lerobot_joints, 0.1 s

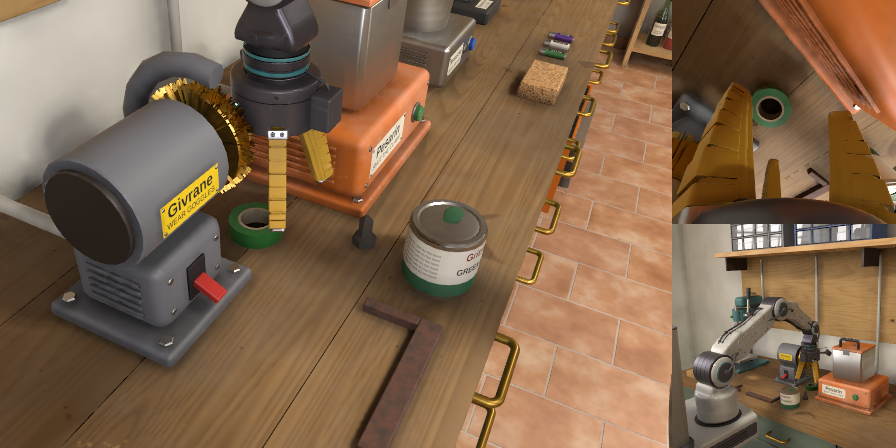R joints 0 56 67 57 -151, 598 2 55, -1 0 -100, -48 -88 1, 92. Torso joints 541. Camera 323 499 460, 30 -73 -61, -90 -43 7
{"j1.pos": -0.2, "j2.pos": 56.4, "j3.pos": 66.9, "j4.pos": 57.2, "j5.pos": -150.9, "grip.pos": 91, "t1.pos": 540.7}

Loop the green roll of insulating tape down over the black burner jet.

{"j1.pos": -0.2, "j2.pos": 61.1, "j3.pos": 62.6, "j4.pos": 56.6, "j5.pos": -150.9, "grip.pos": 91, "t1.pos": 540.7}
